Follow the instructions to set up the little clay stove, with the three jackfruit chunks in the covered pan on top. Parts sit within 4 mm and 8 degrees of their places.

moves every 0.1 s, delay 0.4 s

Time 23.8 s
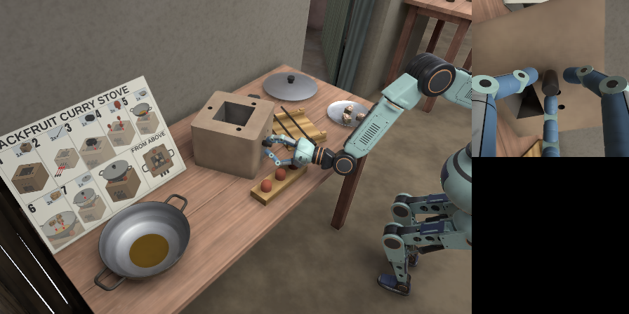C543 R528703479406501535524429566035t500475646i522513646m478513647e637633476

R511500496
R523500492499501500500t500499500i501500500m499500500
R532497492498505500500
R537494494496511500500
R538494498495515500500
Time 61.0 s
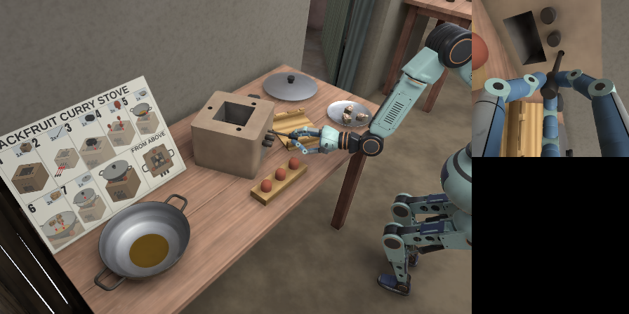C543 R551703489408519533511431571014t500486646i513507646m485508646e648615483

R495499502
R495500502
R495500502
R495500502
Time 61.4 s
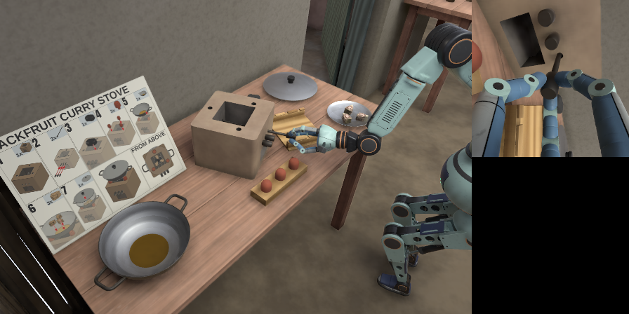C543 R548702489408519533511431571014t500486646i513507646m486508646e648615484

R496500502
R497500501
Ri474487482m526486482
hold
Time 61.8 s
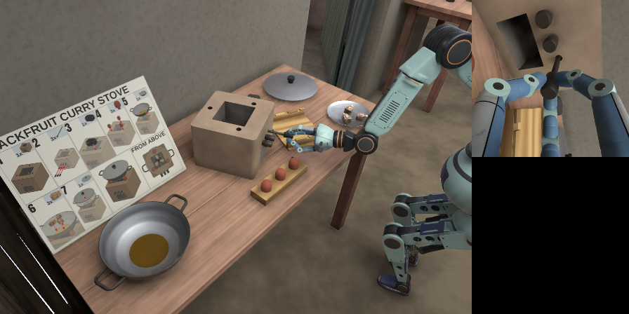C543 R546702490408519533511431571014t500486646i513507646m486508646e647616484

hold
R494499502
R487500505
R482500507
R480500507
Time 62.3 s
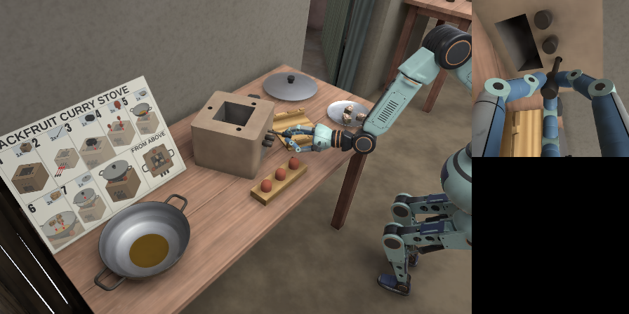C543 R545703490408519533511431571014t500486646i513507646m486508646e647616484

R484500506
R489500504
R494499502
hold
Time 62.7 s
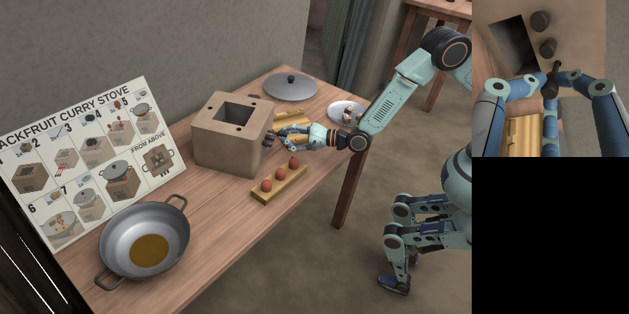C543 R539702493408519533511430571014t500486646i513507646m486508646e645619485

hold
R500500500
R498500501
R497500501
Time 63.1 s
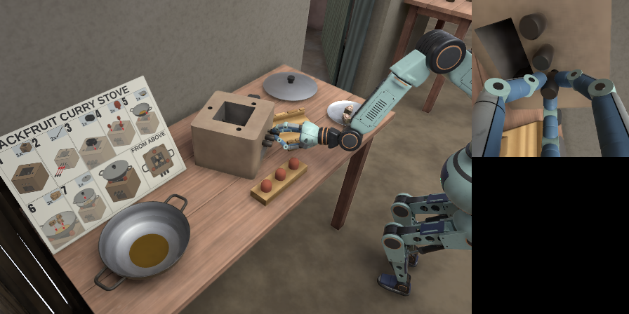C543 R535702494408519533511430571014t500486646i513507646m486508646e644621486

R496500501
R496500502
R496500502
R496500501
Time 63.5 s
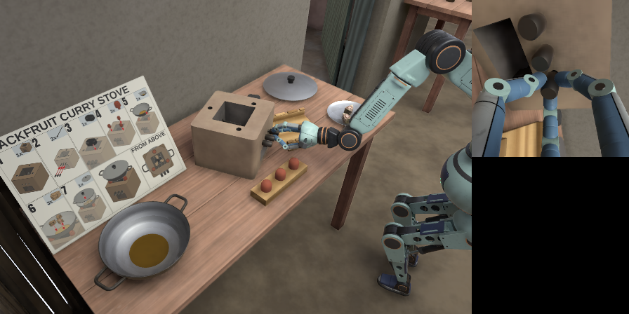C543 R534703494408519533511430571014t500486646i513507646m486508646e643621486

R500500500i473488482m526487482
hold
R500500500
hold
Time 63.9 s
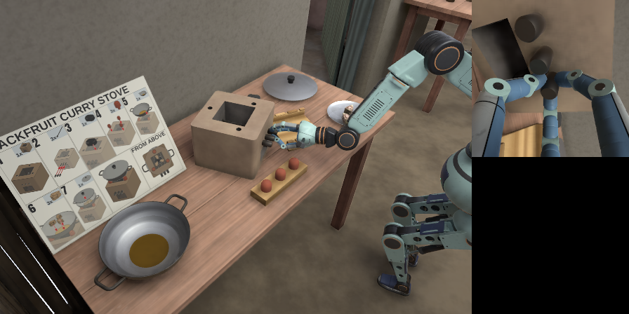C543 R533703495408519533511430571014t500486646i512507646m485508646e643622486

hold
hold
Rt500513493i480491488m520490489
R501500499t500504498i494497497m506497497
R501500500t500499500i501501500m499501500
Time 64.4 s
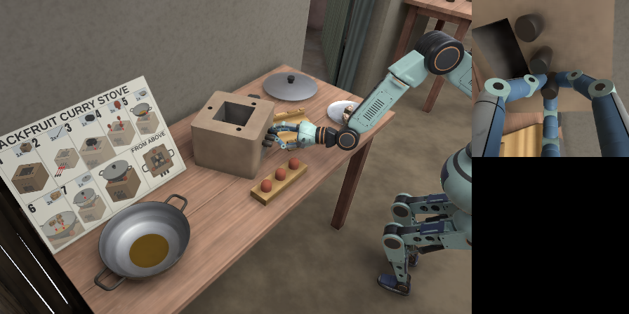C543 R533703495408519533511430571014t500486646i512508646m485509646e643622486

R501500501t500497500i503502500m497502500
Rt500495500i505503500m496502500
R501500501t500490500i509505500m493504500
Ri507504500m495503500
Ri504502500m497502500
hold
